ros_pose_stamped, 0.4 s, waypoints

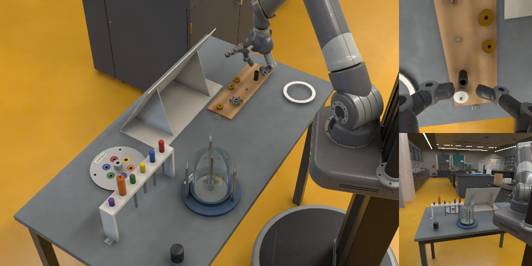R 387 -463 67, 2 -1 -100, 85 -53 3, 32, tips 0 -29 158, 30 124 157, 0 27 160, -30 125 157. Base. Camera 291 1197 1431, 13 -67 -73, -98 -19 0
pose: {position: {x: 0.3874, y: -0.4626, z: 0.0666}, orientation: {x: 0.873, y: 0.487, z: 0.007, w: 0.010}}
gripper: {position: 0.0324}
thumb: {thumb_x: 0.0000, thumb_y: -0.0291, thumb_z: 0.1580}
index: {index_x: 0.0303, index_y: 0.1245, index_z: 0.1570}
middle: {middle_x: 0.0000, middle_y: 0.0266, middle_z: 0.1603}
ring: {ring_x: -0.0303, ring_y: 0.1248, ring_z: 0.1567}
base: {forward: 0.0000, left: 0.0000, turn_left: 0.000}

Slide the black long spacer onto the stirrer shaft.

pose: {position: {x: 0.3852, y: -0.4615, z: 0.0346}, orientation: {x: 0.873, y: 0.487, z: 0.007, w: 0.011}}
gripper: {position: 0.0323}
thumb: {thumb_x: 0.0000, thumb_y: -0.0291, thumb_z: 0.1579}
index: {index_x: 0.0303, index_y: 0.1245, index_z: 0.1569}
middle: {middle_x: 0.0000, middle_y: 0.0263, middle_z: 0.1604}
ring: {ring_x: -0.0303, ring_y: 0.1245, ring_z: 0.1564}
base: {forward: 0.0000, left: 0.0000, turn_left: -0.001}
